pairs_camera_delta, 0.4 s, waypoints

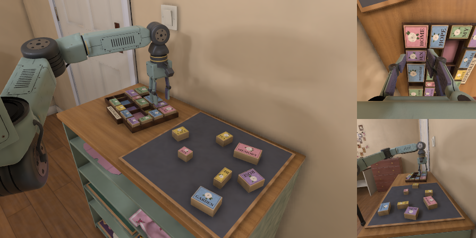R -71 -88 936, 0 84 53, -83 30 -47, 49. Base. Camera 494, 0 -84 -53

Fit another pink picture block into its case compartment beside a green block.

position x=+43 y=+56 z=-125 rotation rx=+0.0 ry=-5.0 rz=-3.0 grip=-8 | base forward=+0 left=+0 turn_left=+0.0
